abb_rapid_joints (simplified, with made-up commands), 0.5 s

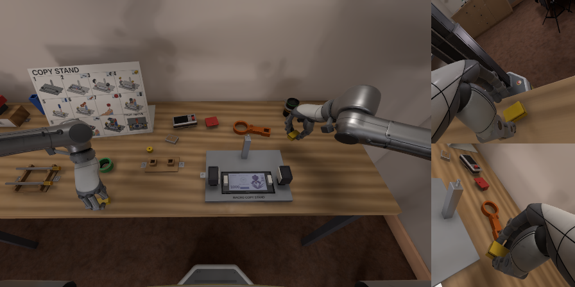R joints 39 73 -56 123 53 -47 32, 588 -283 151, 0 -1 -100, 83 55 0, 18, tips 16 35 134, 25 69 135, 7 69 135, -11 46 60. L joints 46 75 -72 113 107 -83 -121, 396 392 46, -1 -1 -100, 95 31 -1, 43, tips 14 -21 134, 26 -81 135, 7 -80 135, -11 -43 71. Torso joints 783. Base. Head 0 52. Camera 130 0 675, 62 0 -79, 0 -100 0
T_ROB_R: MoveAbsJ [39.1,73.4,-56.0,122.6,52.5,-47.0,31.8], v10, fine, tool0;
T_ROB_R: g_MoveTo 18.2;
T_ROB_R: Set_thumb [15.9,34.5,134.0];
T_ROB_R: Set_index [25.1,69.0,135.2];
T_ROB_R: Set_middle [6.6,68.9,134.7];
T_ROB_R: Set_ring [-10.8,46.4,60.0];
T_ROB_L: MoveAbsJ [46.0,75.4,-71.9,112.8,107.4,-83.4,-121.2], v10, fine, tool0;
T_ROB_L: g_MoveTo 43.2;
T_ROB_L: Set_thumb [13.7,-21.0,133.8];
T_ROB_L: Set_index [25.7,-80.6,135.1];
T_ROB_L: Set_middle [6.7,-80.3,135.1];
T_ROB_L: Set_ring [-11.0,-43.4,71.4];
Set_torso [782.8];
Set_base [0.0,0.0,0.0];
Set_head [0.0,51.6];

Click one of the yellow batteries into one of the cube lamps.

T_ROB_R: MoveAbsJ [43.4,78.6,-59.6,126.5,73.2,-40.9,3.7], v100, fine, tool0;
T_ROB_R: g_MoveTo 3.2;
T_ROB_R: Set_thumb [15.9,61.6,124.0];
T_ROB_R: Set_index [23.1,54.0,130.3];
T_ROB_R: Set_middle [6.0,56.3,129.1];
T_ROB_R: Set_ring [-10.8,46.4,59.9];
T_ROB_L: MoveAbsJ [46.1,75.4,-72.0,112.9,107.2,-83.5,-121.0], v10, fine, tool0;
T_ROB_L: g_MoveTo 43.4;
T_ROB_L: Set_thumb [14.2,-20.9,133.8];
T_ROB_L: Set_index [25.0,-81.1,135.3];
T_ROB_L: Set_middle [6.7,-79.8,135.5];
T_ROB_L: Set_ring [-11.0,-43.4,71.9];
